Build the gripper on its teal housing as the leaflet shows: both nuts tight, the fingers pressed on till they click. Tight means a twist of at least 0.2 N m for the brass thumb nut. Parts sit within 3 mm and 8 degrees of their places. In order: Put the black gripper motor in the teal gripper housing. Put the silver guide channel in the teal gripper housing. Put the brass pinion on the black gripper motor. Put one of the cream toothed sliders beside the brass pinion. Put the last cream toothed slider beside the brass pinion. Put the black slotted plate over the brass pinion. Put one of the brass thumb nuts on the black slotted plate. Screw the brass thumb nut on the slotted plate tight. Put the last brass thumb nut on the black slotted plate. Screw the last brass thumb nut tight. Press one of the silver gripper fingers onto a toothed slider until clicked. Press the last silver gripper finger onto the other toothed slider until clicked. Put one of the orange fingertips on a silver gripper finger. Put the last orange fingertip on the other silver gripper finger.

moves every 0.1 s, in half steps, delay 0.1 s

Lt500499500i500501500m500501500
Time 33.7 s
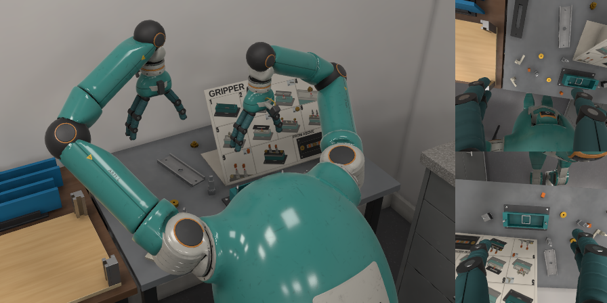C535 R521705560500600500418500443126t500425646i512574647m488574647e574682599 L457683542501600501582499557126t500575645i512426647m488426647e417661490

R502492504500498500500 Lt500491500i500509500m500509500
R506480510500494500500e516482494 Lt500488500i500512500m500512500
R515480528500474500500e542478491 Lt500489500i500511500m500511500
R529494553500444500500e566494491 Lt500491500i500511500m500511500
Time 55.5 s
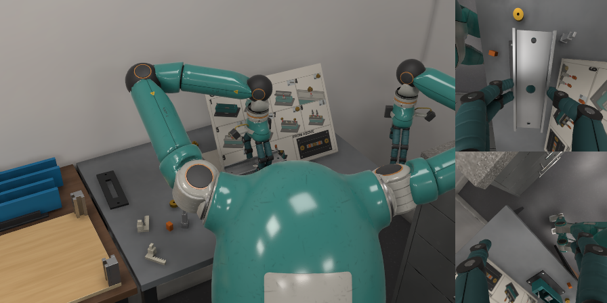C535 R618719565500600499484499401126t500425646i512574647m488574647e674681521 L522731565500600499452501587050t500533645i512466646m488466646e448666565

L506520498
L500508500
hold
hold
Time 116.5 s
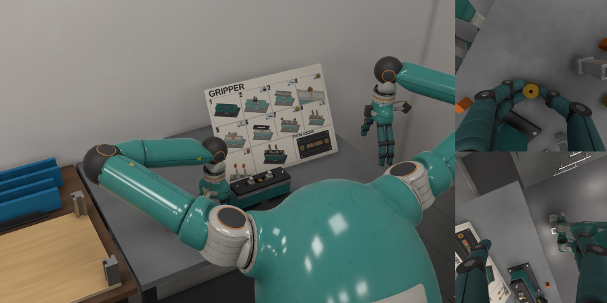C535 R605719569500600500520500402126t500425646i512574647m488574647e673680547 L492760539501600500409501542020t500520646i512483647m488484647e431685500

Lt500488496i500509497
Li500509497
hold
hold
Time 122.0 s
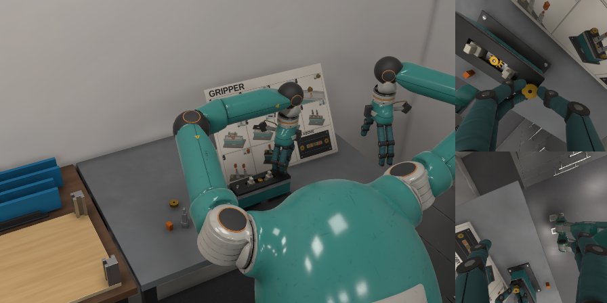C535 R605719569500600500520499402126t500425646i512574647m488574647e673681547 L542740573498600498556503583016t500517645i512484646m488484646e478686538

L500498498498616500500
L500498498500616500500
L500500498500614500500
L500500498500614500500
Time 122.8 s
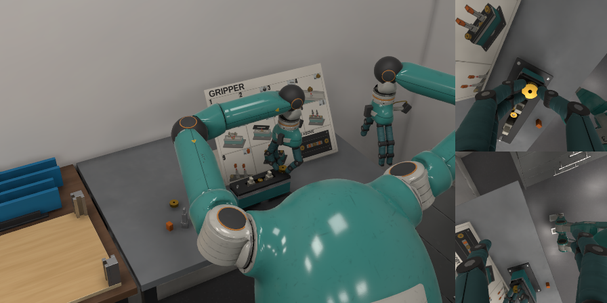C535 R605719569500600499520499402126t500425646i512574647m488574647e673680547 L542740573498600502573503432016t500517645i512484646m488484646e477690538

L498498500498614500500
L498498500498616500500
L500498500500616500500
L500498502500616500500
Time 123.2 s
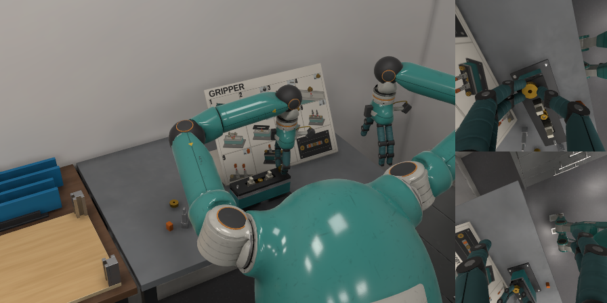C535 R605719569500600500520499402126t500425646i512574647m488574647e673680547 L541740573500600503496503400016t500517645i512484646m488484646e475693538

L500498502500614500500
L500498502500606500500
L500498502500568500500
hold
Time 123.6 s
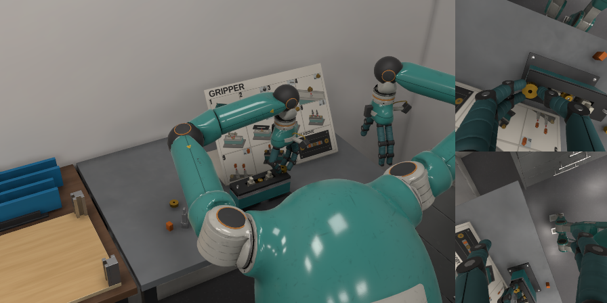C535 R605719569500600500520500402126t500425646i512574647m488574647e673680547 L541740573503600502423503437016t500517645i512484646m488484646e474695538

L502498500500504500500
hold
Lt500489496i500510497m500509497
L500498500500496500500t500496499i500503499m500503499
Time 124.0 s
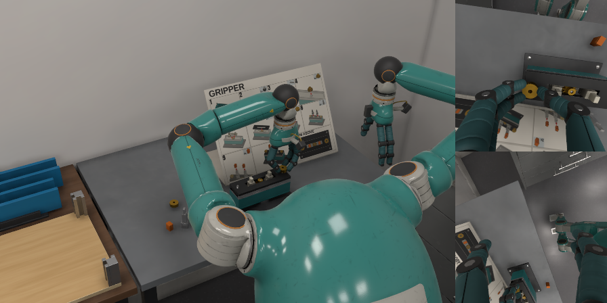C535 R605719569500600500520499402126t500425646i512574647m488574647e673680547 L541740573503600502416503446016t500517645i512484646m488484646e474696538

L500498500500494500500t500501500i500499500m500499500
L500498500500492500500t500502500i500498500m500498500
L500498500500484500500t500503500i500497500m500497500
L502496500500448500500i500497500m500497500e500484498
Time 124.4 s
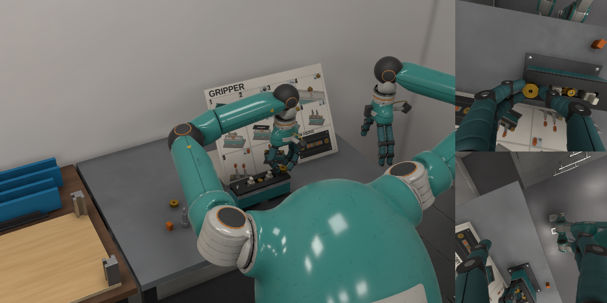C535 R605719569500600500520499402126t500425646i512574647m488574647e673680547 L541739573503600502419503441021t500520646i512483647m488482646e474695538

L502496498500410500500
L502496498498392502500
L500498500498388502500i500498500m500499500
L502500500500388500500t500501500m500499500
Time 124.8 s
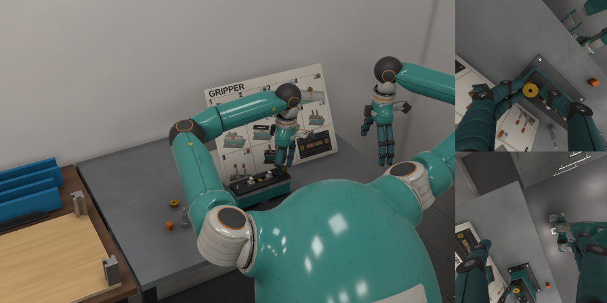C535 R605719569500600500520499402126t500425646i512574647m488574647e673680547 L541739573501600502473502404025t500522646i512480647m488480646e475692538

L502502500500388500500m500499500
L500500500500388500500m500499500
L500500500500388500500m500499500
L500500500500388498500
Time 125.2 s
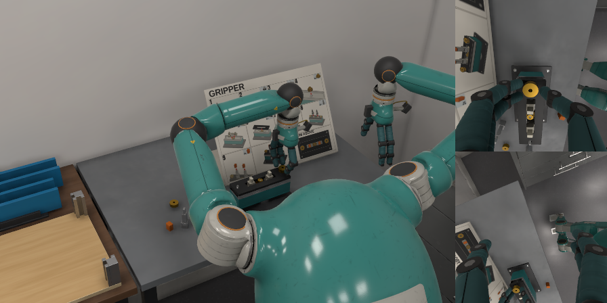C535 R605719569500600500520499402126t500425646i512574647m488574647e673680547 L542739573499600501554502416027t500523646i512479647m488479647e476691538

L502500502500388498500
L500500502500388500500e502486500
L500500502500388500500
L500500502500388498500
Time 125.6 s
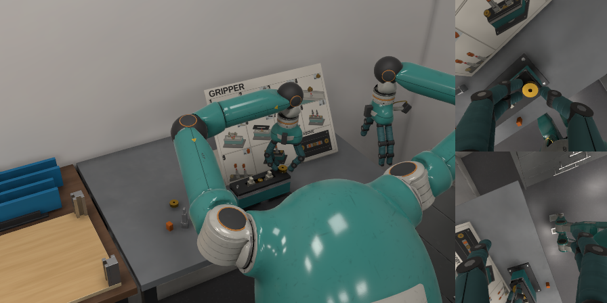C535 R605719569500600500520500402126t500425646i512574647m488574647e673680547 L542739573499600500599501484027t500523646i512479647m488479647e477688538

L500500500500388498500
L500500500502388500500e496482494
L500500500502388500500
L498500502500388500500
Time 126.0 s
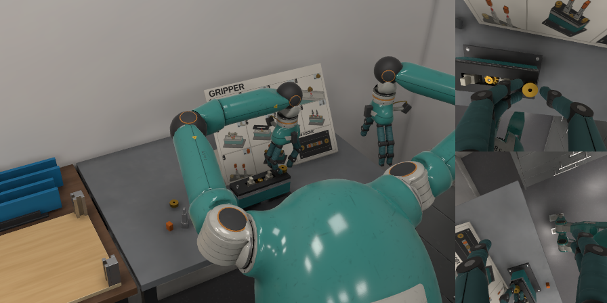C535 R605719569500600499520499402126t500425646i512574647m488574647e673680547 L542739573500600500577500564027t500523646i512479647m488479647e477686537

L498498502500388500500
L498500500500388500500
L498500500502388500500
L498500500502388500500e502476494
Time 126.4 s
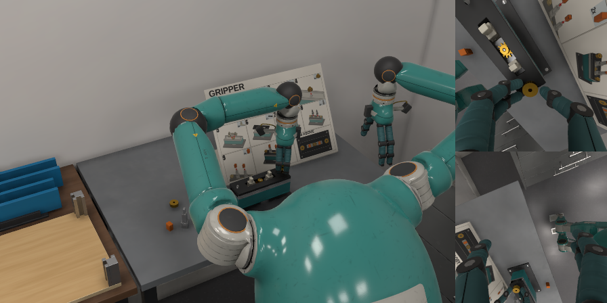C535 R605719569500600500520500402126t500425646i512574647m488574647e673681547 L541739573500600500504500600027t500523646i512479647m488479647e477683537

L500500500500388500500
L500500500500388500500
L500500498500388500500
L500500498502388500500
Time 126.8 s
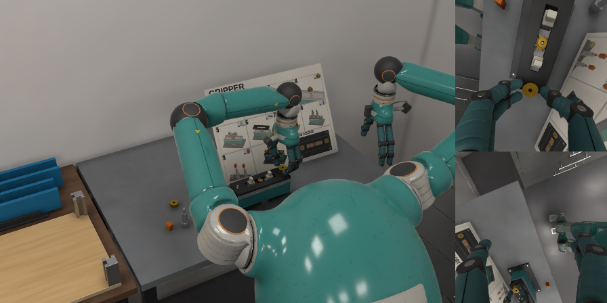C535 R605719569500600499520499402126t500425646i512574647m488574647e673680547 L541739573500600500428500569027t500523646i512479647m488479647e477678536

L498500498500388500500
L498504500500388500500
L500506500502396500500
L500506500502434500500
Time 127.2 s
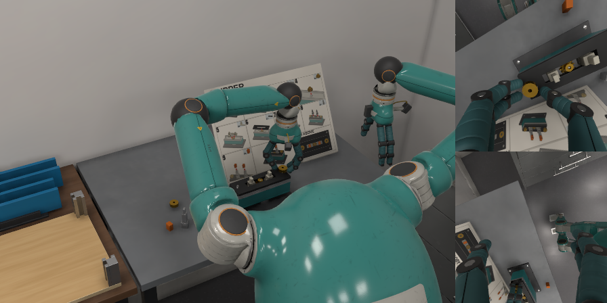C535 R605719569500600499520499402126t500425646i512574647m488574647e673680547 L541739573500600500400500492027t500523646i512479647m488479647e478675535

hold
hold
hold
L500500500500504500500t500494500i500505500m500505500
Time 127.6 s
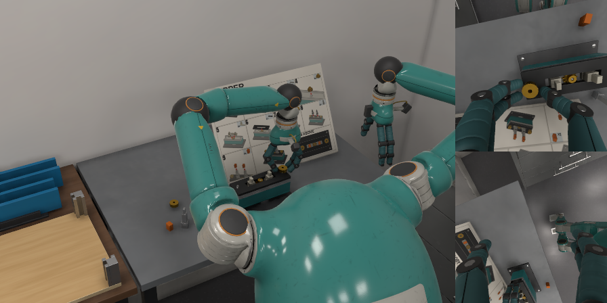C535 R605719569500600500520499402126t500425646i512574647m488574647e673680547 L541740573500600500404500473027t500523646i512479647m488479647e478673534

L500500500500506500500
L500500500500508500500i500505500m500505500
L500500500500510500500t500499500i500501500m500505500
L500500500498522500500t500496498i500503499m500502499
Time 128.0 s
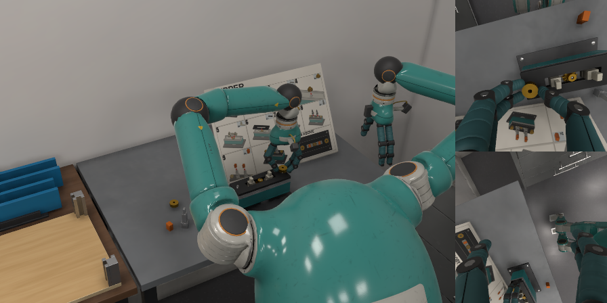C535 R605719569500600500520500402126t500425646i512574647m488574647e673680547 L541740573500600501402500478020t500519646i512482647m488482647e478674534

L500500500498538500500t500490496i500507497m500506498e500500500
L500500500500570500500t500486495i500510497m500508497
L502500500500602500500t500488496
L502500500500616500500i500509497m500508497
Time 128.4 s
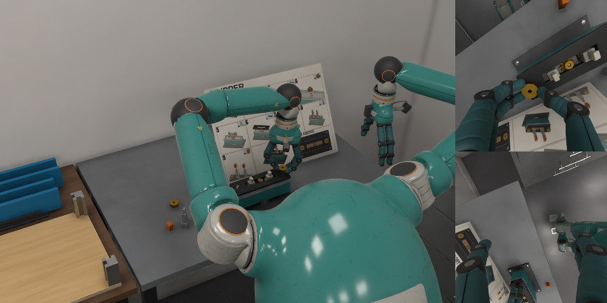C535 R605719569500600500520499402126t500425646i512574647m488574647e673680547 L541740573500600500402500519017t500517645i512483647m488483646e478674534

L502500500498618500500t500487495i500510497m500509497
L502500500498618500500t500485494i500511496m500510496
L502500500500618500500t500484493i500512495m500511496
L502500498500618500500
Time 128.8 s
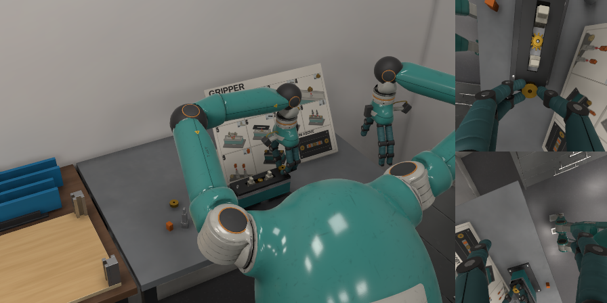C535 R605719569500600499520499402126t500425646i512574647m488574647e673680547 L541740573500600500452500588016t500517645i512483647m488484646e477680536

L500500498500618500500
L500500498498618500500
L500498498498618500500
L500500498500618500500
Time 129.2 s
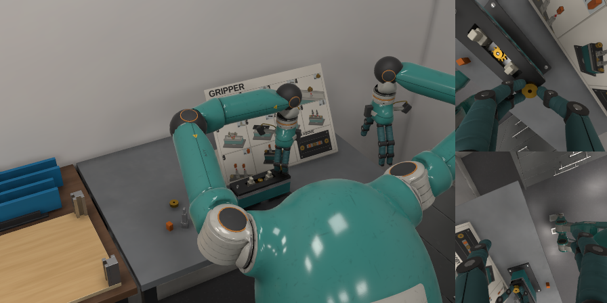C535 R605719569500600499520499402126t500425646i512574647m488574647e673680547 L542740573500600500538500592016t500517645i512484646m488484646e476684537

L500500498500618500500
L500498500500618500500
L500498500500620500500e498506500
L498500500500620500500
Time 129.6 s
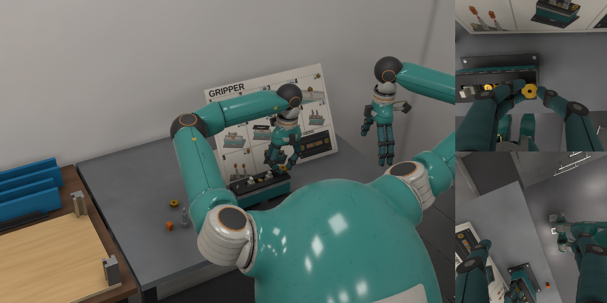C535 R605719569500600500520500402126t500425646i512574647m488574647e673680547 L542740573500600500596500528016t500517645i512483646m488484646e476688538

L498500500500618500500
L498498500500618500500
L500500500500618500500
L500500502500618500500
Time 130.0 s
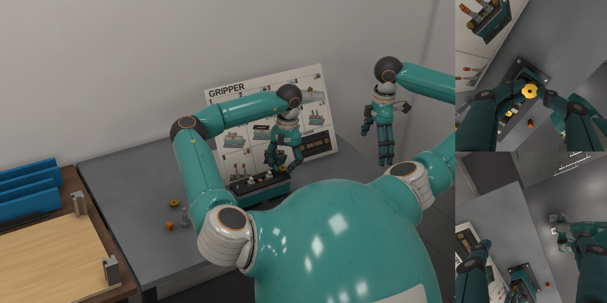C535 R605719569500600500520500402126t500425646i512574647m488574647e673680547 L542740573500600500582500443016t500517645i512483646m488484646e476690538

L500498502500618500500
L500498502500618500500
L500500502500618500500
L500500502500618500500
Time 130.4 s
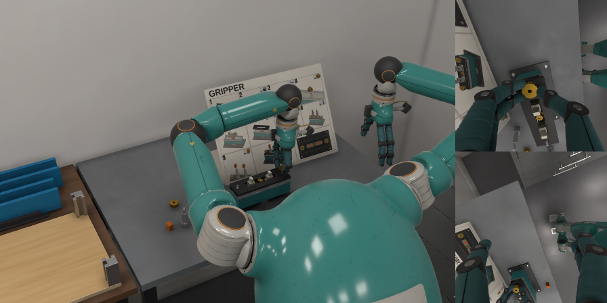C535 R605719569500600500520500402126t500425646i512574647m488574647e673680547 L541740572500600500507500400016t500517645i512483646m488484646e476692539

L502498502500618500500
L502498502498618500500
L502500502498610500500
L502500500500570500500
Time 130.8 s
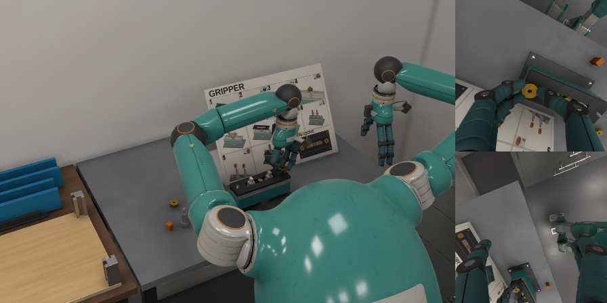C535 R605719569500600500520499402126t500425646i512574647m488574647e673680547 L541740573499600500428499431016t500517645i512483646m488484646e476694539

hold
L504498500
hold
Lt500488495i500509497m500508497
L504498500500498498500t500496499i500503499m500503499
L502498500500494498500t500501500i500499500m500499500
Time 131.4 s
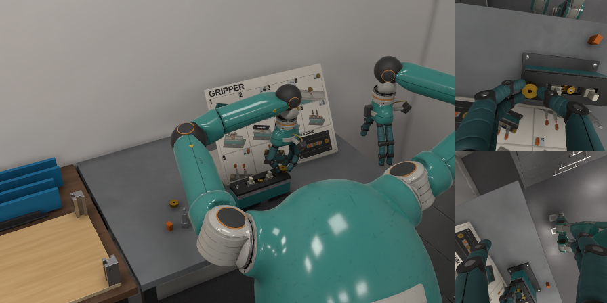C535 R605719569500600500520499402126t500425646i512574647m488574647e673680547 L541740573499600500415499447016t500517645i512483646m488484646e476695539

L502498500500492500500t500502500i500498500m500498500
L502498500500484500500t500503500i500496500m500496500
L502496498500446500500i500496500
L502494498500408500500t500502499i500497500m500497500e500484498
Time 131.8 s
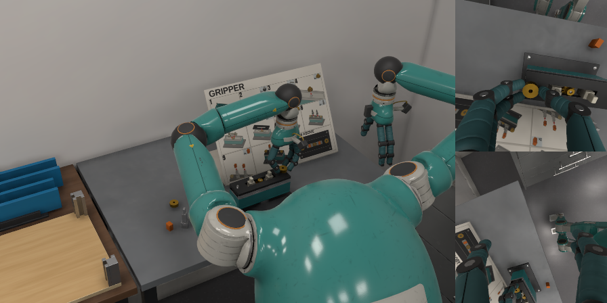C535 R605719569500600500520499402126t500425646i512574647m488574647e673680547 L541740573500600500419500441021t500520646i512482646m488482646e476695539

L500496500500392500500i500499500
L500500500500388500500
L500500500500386500500t500501500m500499500
L500500500502388500500i500499500
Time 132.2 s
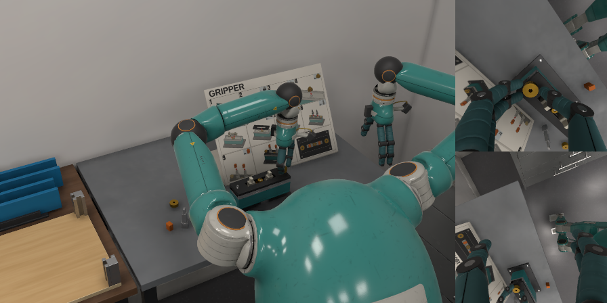C535 R605719569500600500520499402126t500425646i512574647m488574647e673681547 L542739573500600500482500402026t500522645i512479646m488479646e476692539

L500500502502388500500
L500500500500388500500
L500500500500388500500
L502500502500388500500e500484498
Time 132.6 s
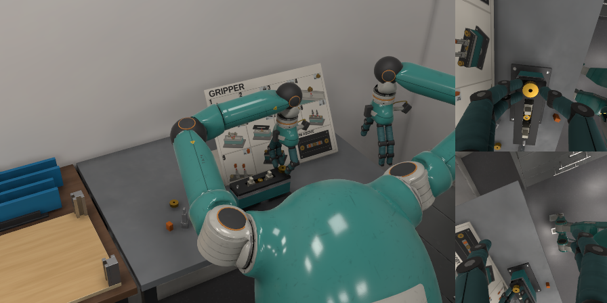C535 R605719569500600500520500402126t500425646i512574647m488574647e673681547 L542739573500600500561500421027t500523645i512478646m488479646e476691538

L502500502500386500500
L500500500502386500500
L500500500502388500500
L500500502500388500500
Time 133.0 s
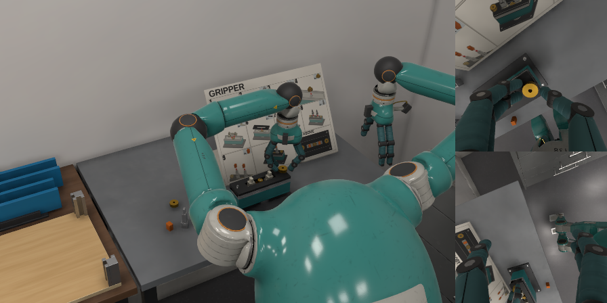C535 R605719569500600500520499402126t500425646i512574647m488574647e673681547 L542739573500600500600500495027t500523645i512478646m488479646e476688538

L500500502500388500500
L498500500500388500500
L498500500500388500500e500482496
L500500500500388500500
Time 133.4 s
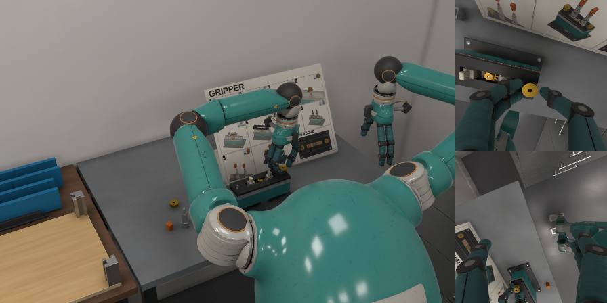C535 R605719569500600500520499402126t500425646i512574647m488574647e673681547 L542739573500600500570500571027t500523645i512478646m488479646e476686537

L500500502502388500500
L498500500502388500500
L498498500500386500500
L498500500500386500500e502480494
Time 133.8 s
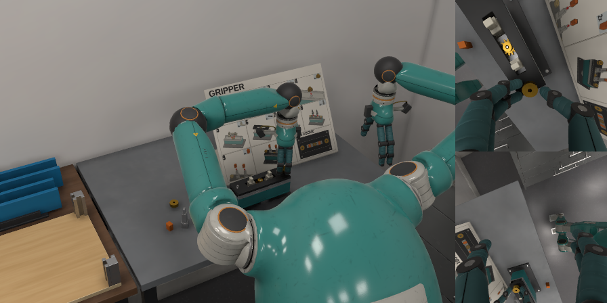C535 R605719569500600499520499402126t500425646i512574647m488574647e673680547 L541739573500600501494499600027t500523645i512478646m488479646e476682536

L500500500500388500500
L500500498500388500500
L498500500500388500500
L498502498500388500500e506472492
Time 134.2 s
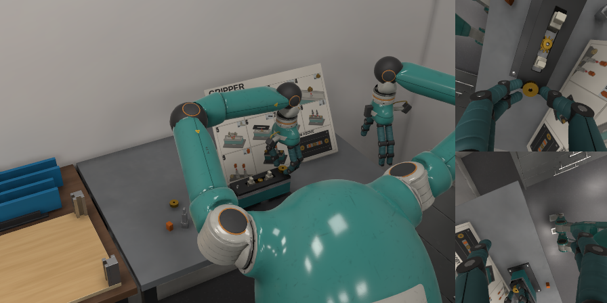C535 R605719569500600500520500402126t500425646i512574647m488574647e673681547 L541739573500600500421500561027t500523645i512478646m488479646e477678535

L500504500502388500500
L500504500502394500500
L500504498500434500500
hold
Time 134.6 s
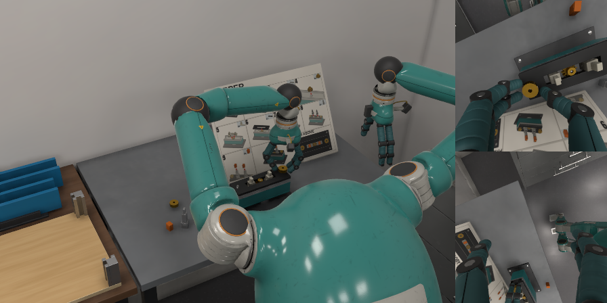C535 R605719569500600500520499402126t500425646i512574647m488574647e673680547 L541740573500600501402500483027t500523645i512478646m488479646e479672534

L500502500500498500500
L500500500500500500500
L500500500
Lt500497500i500504500m500504500
L500500500500502500500t500496500i500505500m500505500
L500500500500506500500t500496500
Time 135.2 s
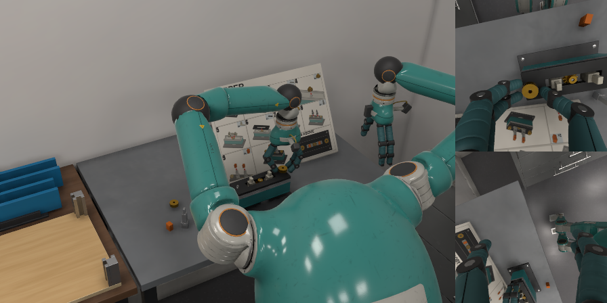C535 R605719569500600500520499402126t500425646i512574647m488574647e673680547 L541740573500600500404500473026t500522645i512478646m488479646e479672534

L500500500500508500500t500496500i500505500m500505500
L500500500500512500500t500501500i500505500m500505500
L500500500500522500500t500497499i500503499m500502499
L500500500500538500500t500490496i500506497m500506497
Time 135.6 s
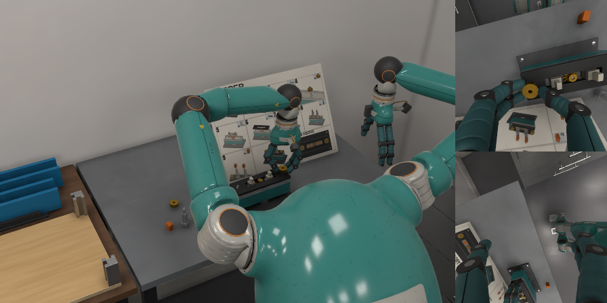C535 R605719569500600500520500402126t500425646i512574647m488574647e673680547 L541740573500600500402500479019t500520646i512483647m488483647e479672534

L498502500498570500500t500485494i500509496m500509496
L500500500498602500500t500489496i500507497m500507497
L502500500500616500500t500489496i500509497m500508497
L502500500500618500500t500488496i500510497m500509497
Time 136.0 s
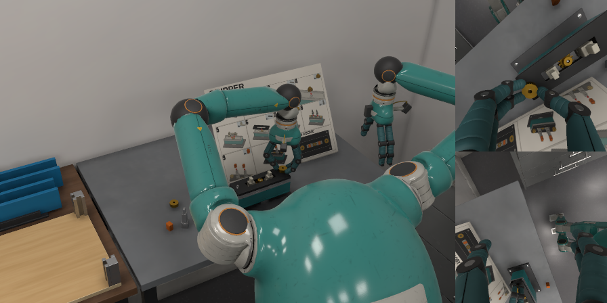C535 R605719569500600499520499402126t500425646i512574647m488574647e673680547 L541740573500600500404500529017t500517645i512483646m488484646e478676535

L500500500500618500500t500486495i500511496m500510497
L500500500498618500500i500512496m500511496
L500500500500618500500t500486494
L500500500500618500500
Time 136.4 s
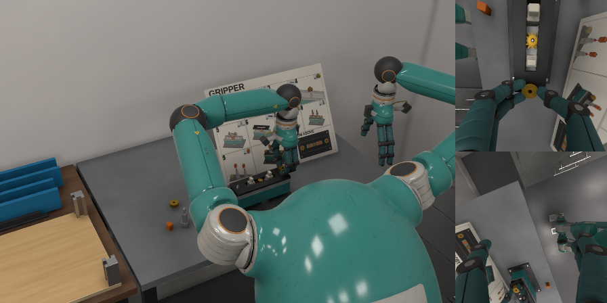C535 R605719569500600500520500402126t500425646i512574647m488574647e673680547 L541740573500600500462500593016t500517645i512484646m488485646e477681536

L500500500500618500500
L500500500500618500500
L500500500500618500500
L500500500500618500500
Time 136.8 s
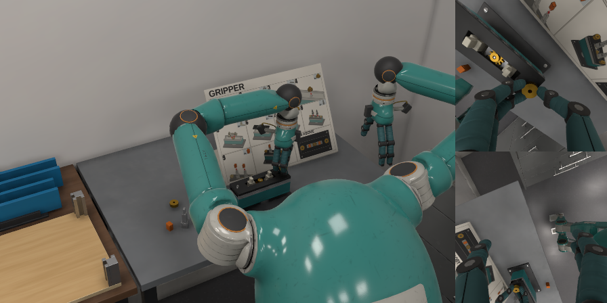C535 R605719569500600500520500402126t500425646i512574647m488574647e673680547 L542740573501600500548500588016t500517645i512484646m488485646e476685537

L500500500500618500500e502506502
L500500500500618500500
L500500500500618500500
L500500500500618500500
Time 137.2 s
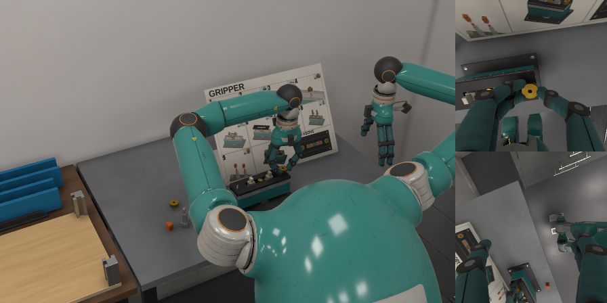C535 R605719569500600500520500402126t500425646i512574647m488574647e673681547 L542740573500600500598500518016t500517645i512484646m488485646e476687538

L500500500500618500500
L500500502500618500500
L500500502500618500500
L500500502500618500500
